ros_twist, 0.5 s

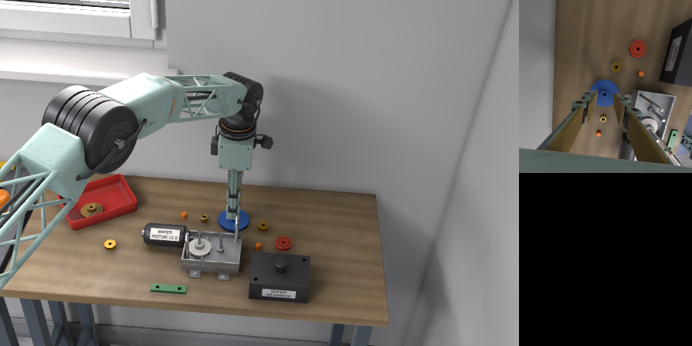R 942 -519 63, -2 1 -100, -100 0 2, 42. Camera -290 -601 1237, 76 1 -65, 6 -100 5

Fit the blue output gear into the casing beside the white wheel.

twist: {linear: {x: 0.001, y: -0.001, z: -0.004}, angular: {x: 0.00, y: 0.00, z: 0.00}}
gripper: {position: 0.042}
